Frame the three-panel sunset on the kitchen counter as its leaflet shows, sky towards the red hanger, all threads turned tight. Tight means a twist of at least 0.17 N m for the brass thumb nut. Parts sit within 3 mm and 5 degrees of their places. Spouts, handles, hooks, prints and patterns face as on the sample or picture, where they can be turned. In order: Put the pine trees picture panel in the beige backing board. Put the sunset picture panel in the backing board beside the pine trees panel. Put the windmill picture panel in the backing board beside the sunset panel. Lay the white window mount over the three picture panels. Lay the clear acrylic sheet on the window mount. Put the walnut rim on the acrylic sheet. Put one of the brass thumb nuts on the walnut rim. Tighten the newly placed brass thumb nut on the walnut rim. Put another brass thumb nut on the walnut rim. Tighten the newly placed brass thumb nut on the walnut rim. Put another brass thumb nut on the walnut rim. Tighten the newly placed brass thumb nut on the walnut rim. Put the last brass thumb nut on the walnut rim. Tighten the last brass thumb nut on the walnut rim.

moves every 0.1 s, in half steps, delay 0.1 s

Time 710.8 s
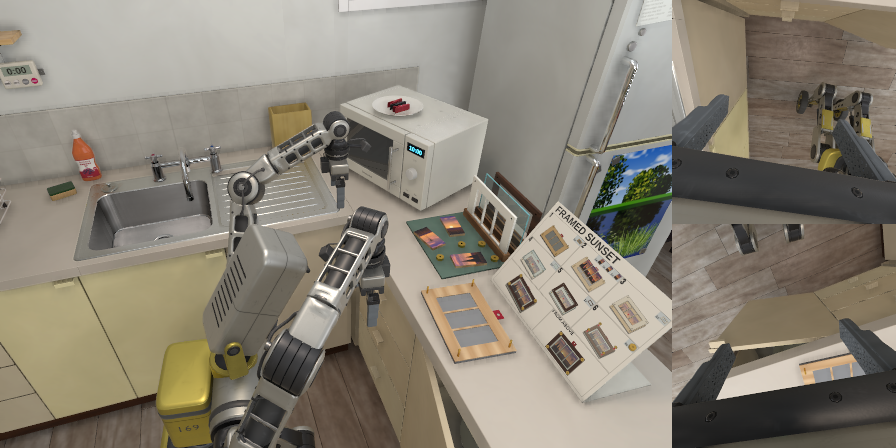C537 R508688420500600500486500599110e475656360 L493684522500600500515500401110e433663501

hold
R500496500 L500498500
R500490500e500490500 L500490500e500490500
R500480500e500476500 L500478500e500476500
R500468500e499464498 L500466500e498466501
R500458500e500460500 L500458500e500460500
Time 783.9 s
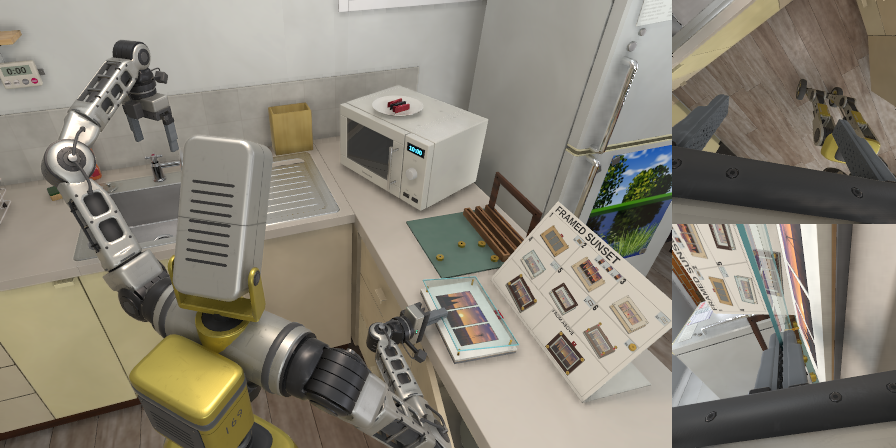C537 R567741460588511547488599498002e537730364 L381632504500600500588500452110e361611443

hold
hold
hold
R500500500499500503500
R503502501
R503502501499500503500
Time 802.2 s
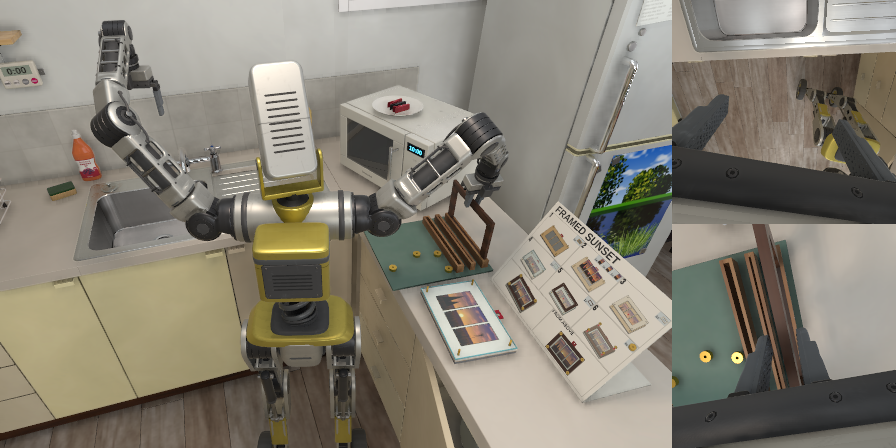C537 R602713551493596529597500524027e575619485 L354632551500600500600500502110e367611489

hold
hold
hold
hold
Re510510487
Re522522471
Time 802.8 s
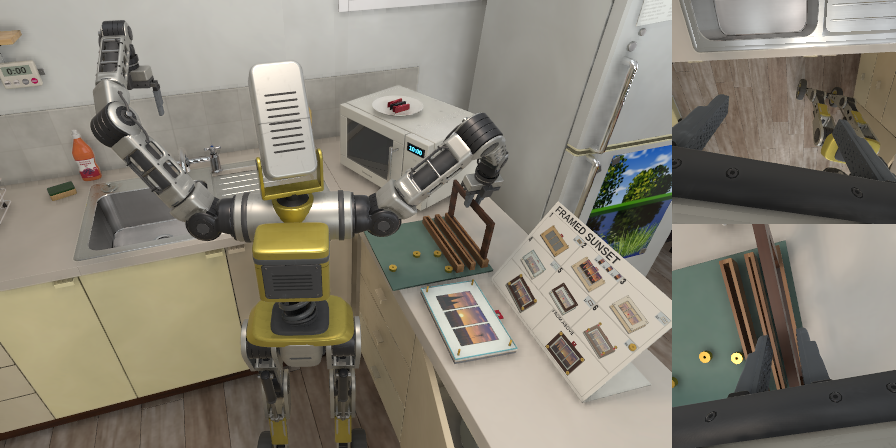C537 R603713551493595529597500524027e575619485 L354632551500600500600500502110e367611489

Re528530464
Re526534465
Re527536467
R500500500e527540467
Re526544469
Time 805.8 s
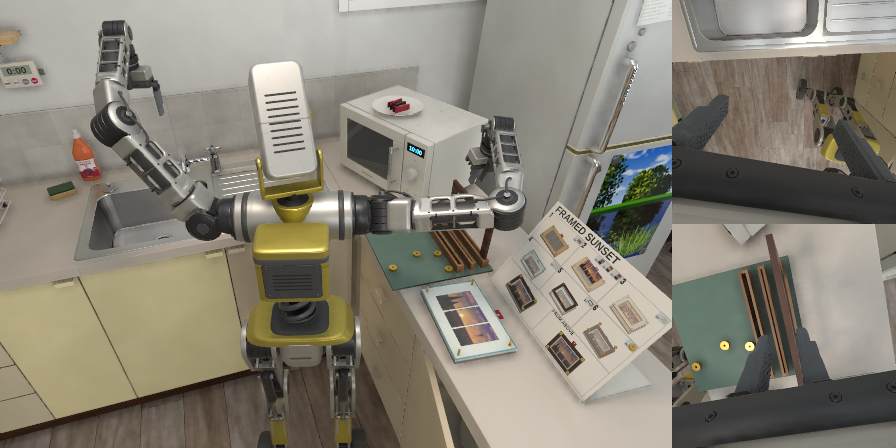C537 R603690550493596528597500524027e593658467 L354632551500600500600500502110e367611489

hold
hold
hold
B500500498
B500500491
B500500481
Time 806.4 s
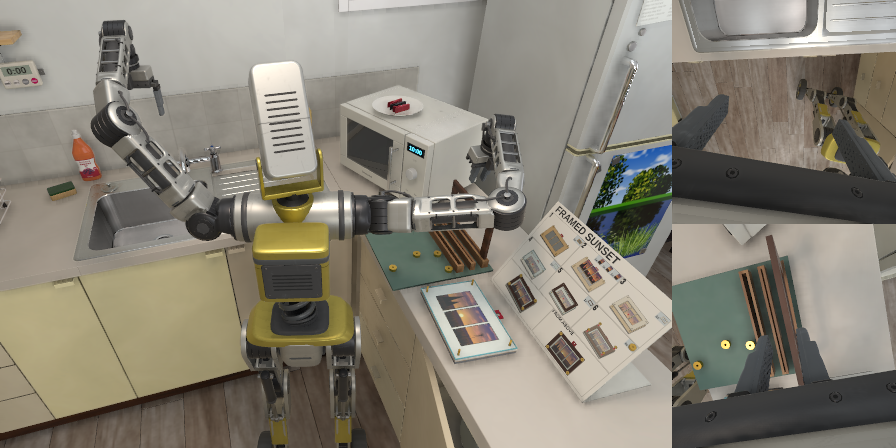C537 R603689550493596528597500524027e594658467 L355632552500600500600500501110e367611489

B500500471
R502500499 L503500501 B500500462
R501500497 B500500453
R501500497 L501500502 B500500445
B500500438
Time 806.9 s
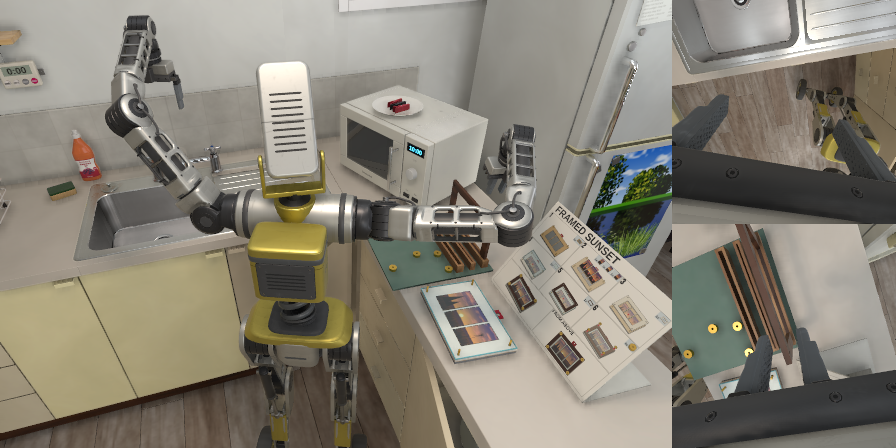C537 R613689530497596529599500510027e592658452 L367632566500600500599500487110e371611501

R502502499 B500500432
L502500499 B500500427
B500500424
B500500422
L501500502 B500500420
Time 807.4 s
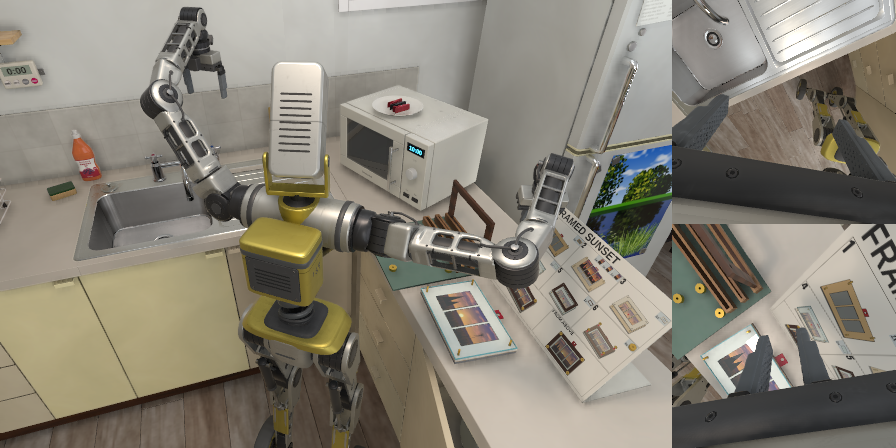C537 R625689488505596529599500483027e584658419 L398632589500600500592500461110e383611524

R499500498 B500500420
B500500421
B500500424
R500498500 B500500427
B500500432
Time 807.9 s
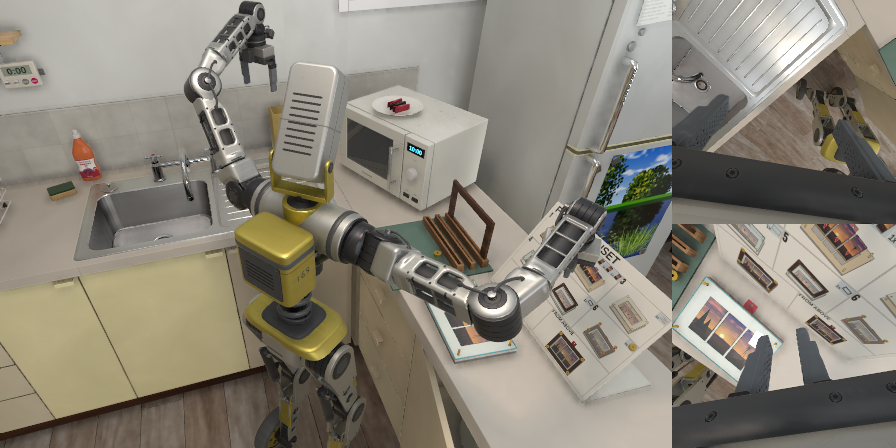C537 R623689440513596526589500455027e564658386 L437632604500600500577500436110e403611547

B500500438
L497500499 B500500446
R501500502 B500500454
B500500462
B500500471
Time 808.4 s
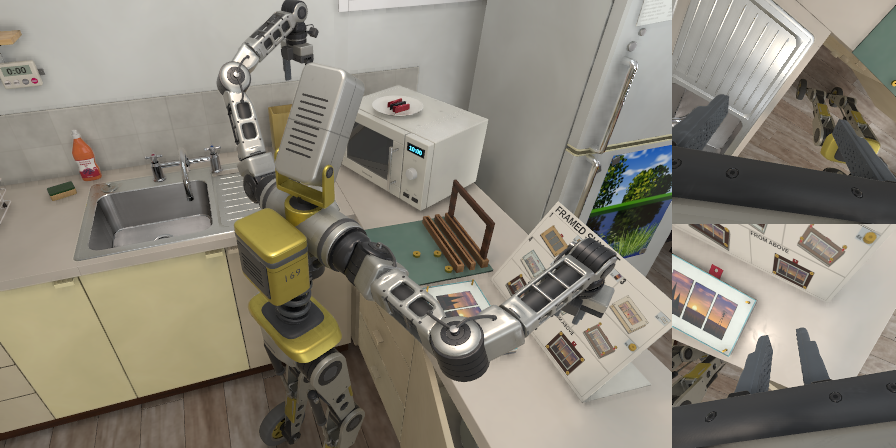C537 R614689408518596523578500437027e544658367 L465632607500600500562500421110e422611559

R501500502 L498500501 B500500481
B500500491
R500500504
L498500501
R500500500
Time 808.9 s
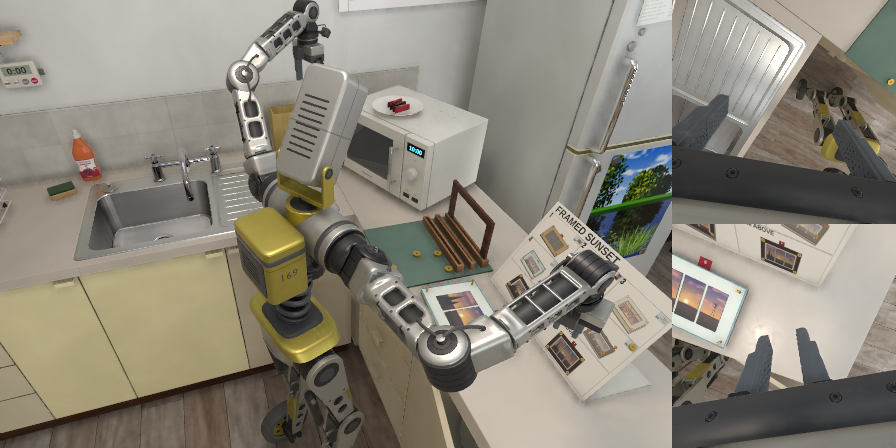C537 R611689402519596522575500434027e537658362 L472632607500600500558500418110e428611561

hold
hold
hold
R500502511500498500500
R500502524498494501500
R499504544496490500500
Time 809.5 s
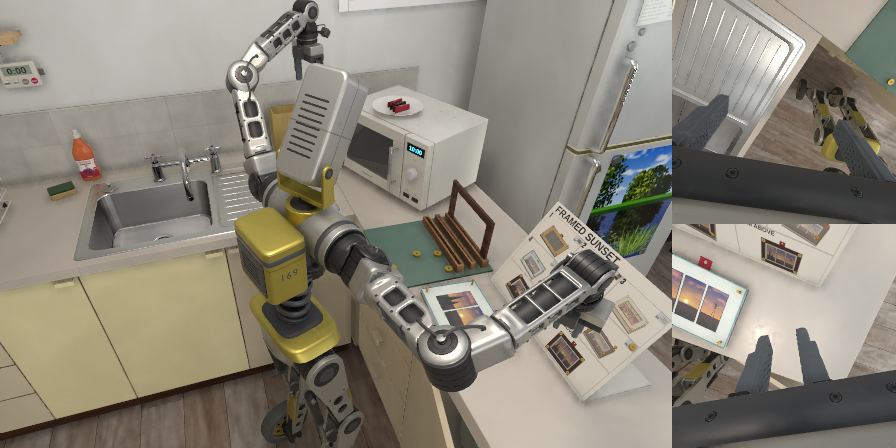C537 R611689402519596522575500434027e538658362 L472632607500600500558500418110e428611561

R497508564493486499500
R497512589491480499500
R498512607490476502500
R500514616490474502500
R499514618491474499500
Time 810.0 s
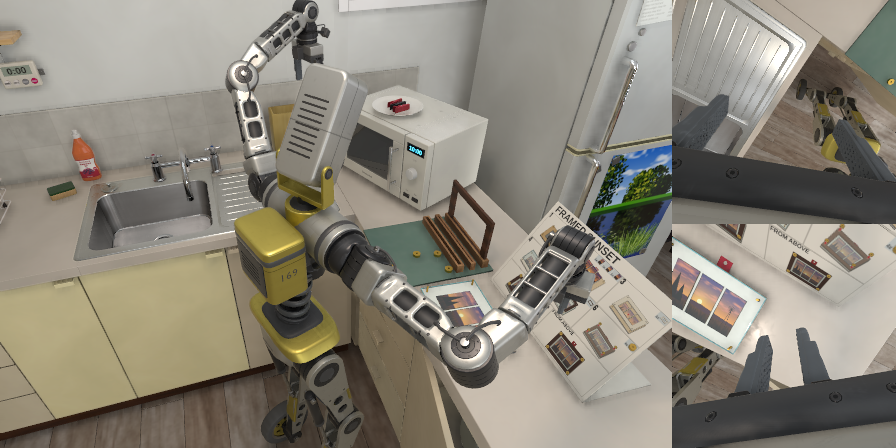C537 R611691422516597518584496447027e552667369 L472632607500600500558500418110e428611561

R497512619491474499500e582548593
R496512622490474502500e567516591
R496514622490472502500e558488590
R498514621492472501500e548476586
R497512619492474501500e540466587 Le500500500
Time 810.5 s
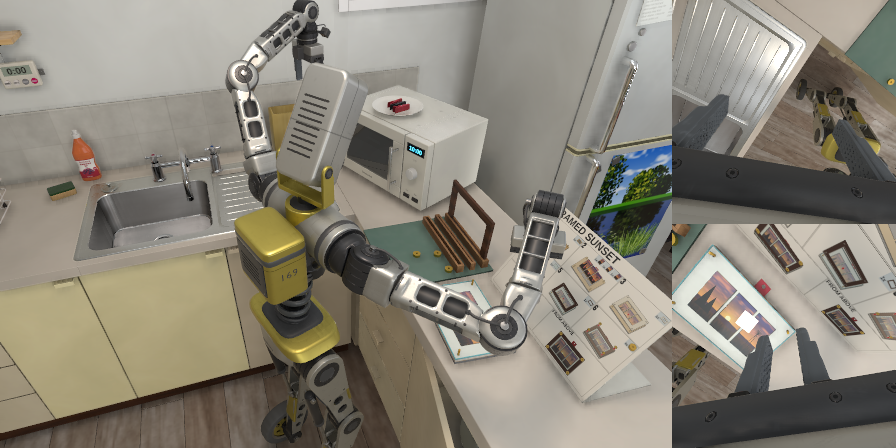C537 R611695455510599512595494470027e573676394 L472632607500600500558500418110e428611561

R497514619493474503500e533460592 Le499498498
R497514619493472503500e527468604
R497514619493472503500e519472609
R497514619493472503500e509476612
R499512618494474502500
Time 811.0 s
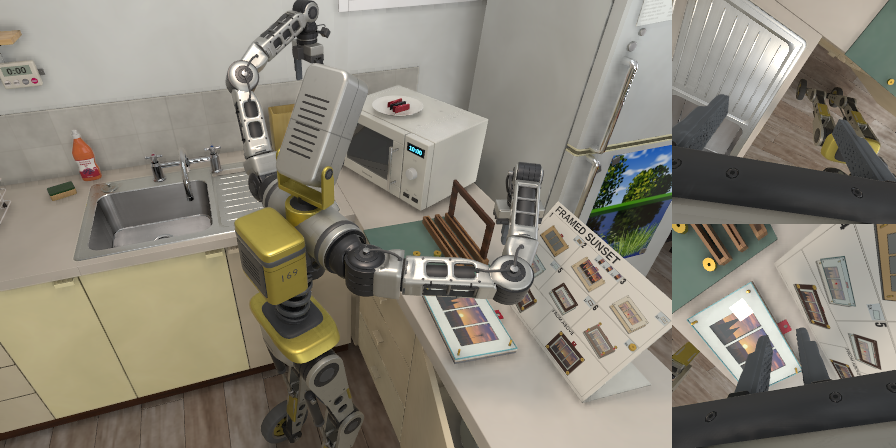C537 R610699487505600506600495496027e582667421 L472632607500600500558500418110e428611561

R497514615495474504500
R498514606495476504500
R499510588495480504500
R499508568497484503500
R499506544498490501500
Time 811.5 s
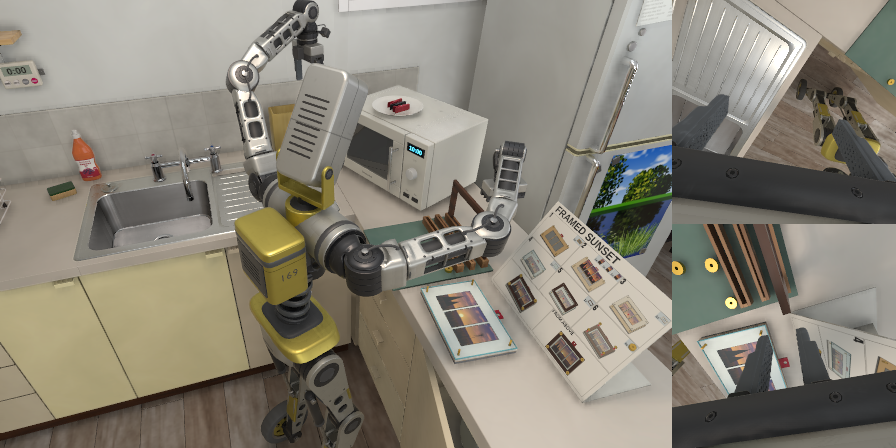C537 R610702516500600500598500518027e579663453 L472632607500600500558500418110e428611561

R500504524500494500500
hold
R501502502
hold
hold
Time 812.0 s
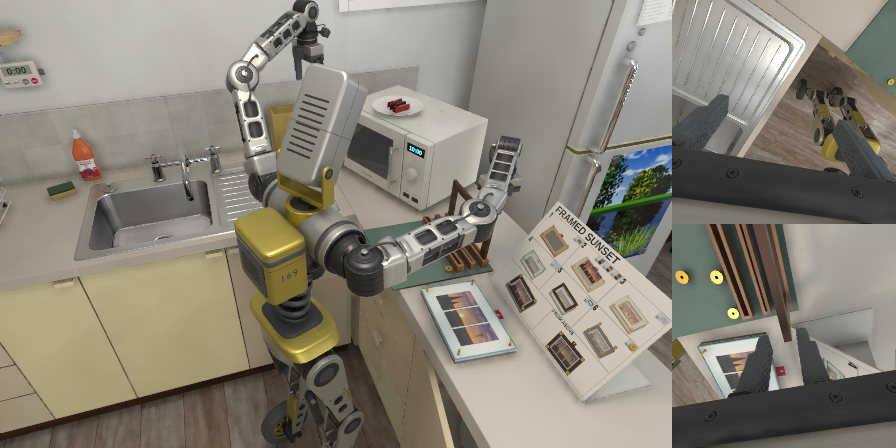C537 R610703523500600500597500524027e575663462 L472632607500600500558500418110e428611561

R500506500 L497504503504498498460
R500512500 L494512507509496496460e469512505
R500524500 L488524512515492489460e443526509
R501532502 L483540521521488482470
R501534502 L479560527523484477500
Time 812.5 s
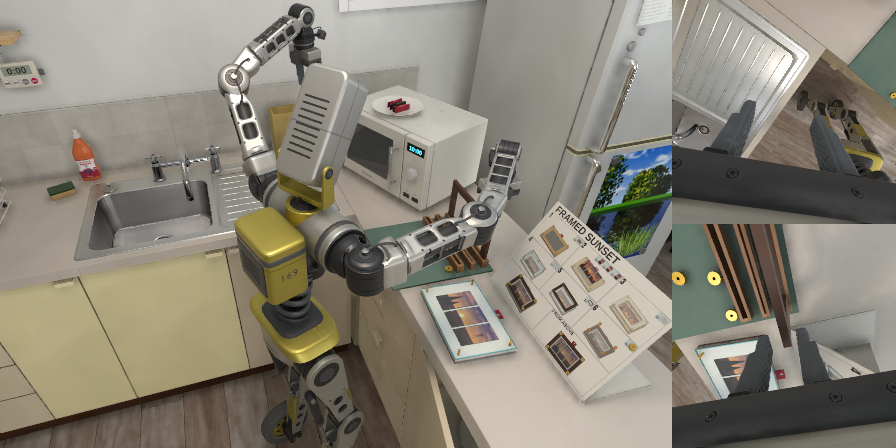C537 R610707523500600500597501524027e576664461 L470636609506599509562503421043e421614562

R500532500 L481578528522480475500
R500530500 L487596525514480472500
R501526502502500499500 L496606521508482473500e426590515
R501520502 L510612513500484474500e445582515
R502512499 L522614506493484479500e464568513
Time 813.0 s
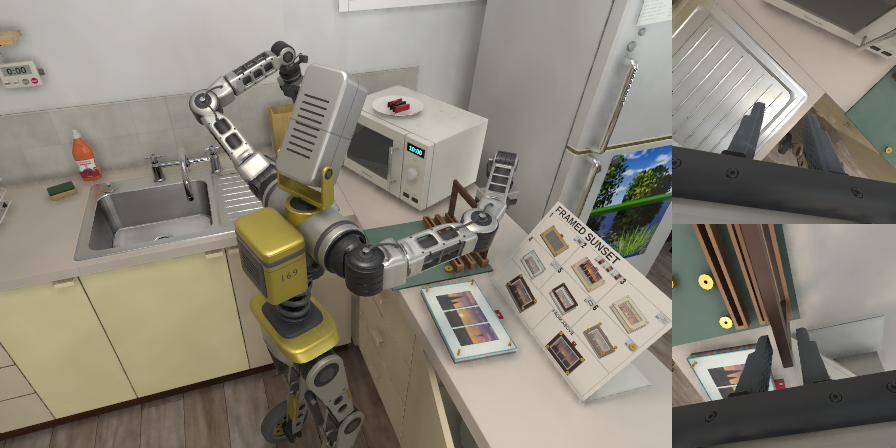C537 R610714523500600500597500524027e576669460 L467660616526593525575497434040e398633565

L534612498490488482500
R500502500500500500473 L543608493487490486500
L553604486486492488500
L559598481488494492500
L565590474489496494500
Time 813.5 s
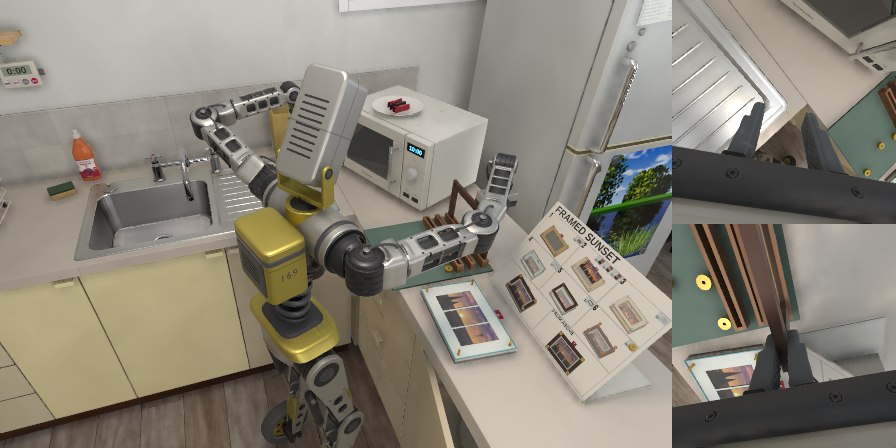C537 R610715523500600500597500524009e577669460 L479690614537591518579479443040e394647570

L568580471489498496500
L567566469493500499500
L565556470494500501500
L563548469496502500500e562644547
L562544467498502501500e571634533
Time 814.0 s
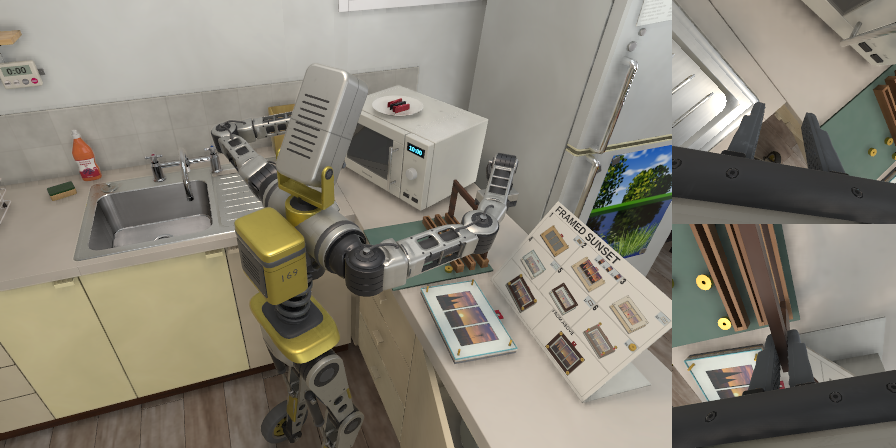C537 R610715523500600500597500524010e577669460 L496709606539591511580473446040e404666583

L570538459499504503500
L577536452500506504500
R500500500 L585534444502506504500
L589530438504508505500
L588526432507510506500
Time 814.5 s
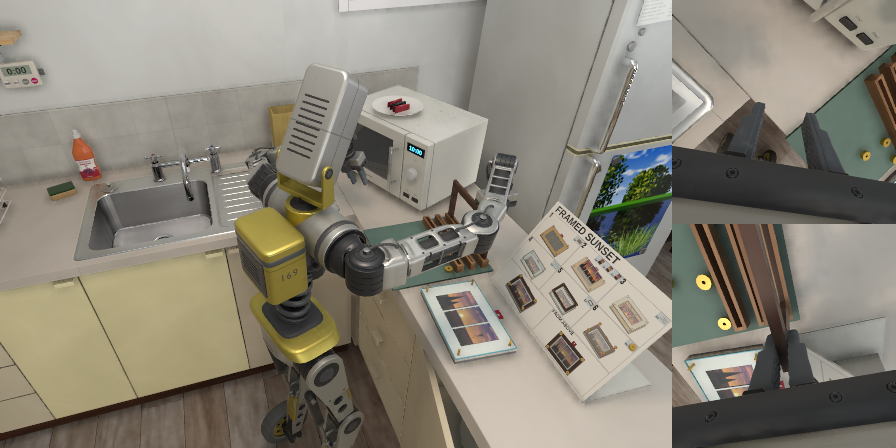C537 R610715523500600500597500524010e577669460 L517719593536593510578475442040e428695589

L589520429507512506500
L589516424508514508500
L588510421509516507500
L584506418511516506500
L582504417513518505500e605494470
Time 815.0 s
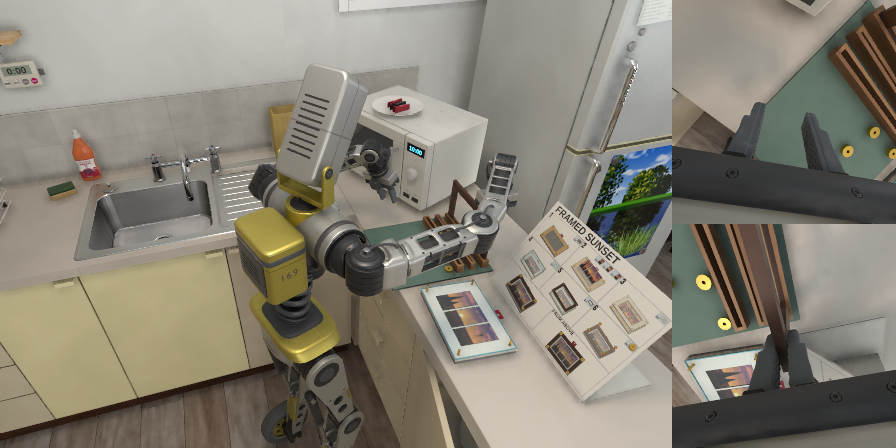C537 R610715523500600500597500524010e577669460 L541724572532594513571486431040e459704586

L583502414513522505500e597474473
L580498413512524503500e594470466
L579498411512526502500e589480453
L579500410511528500500e583484445
L579502410510532498500e572484445
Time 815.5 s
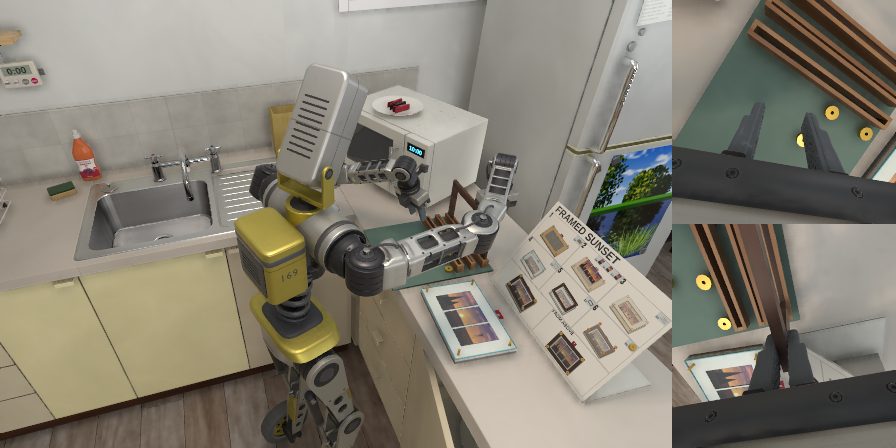C537 R610715523500600500597500524010e577669460 L563724548531593518555498416040e486699575

L578504412507534495500
L575510422504532494500
L569516438501528493500
L561524459499522494500
L553530477499516494500
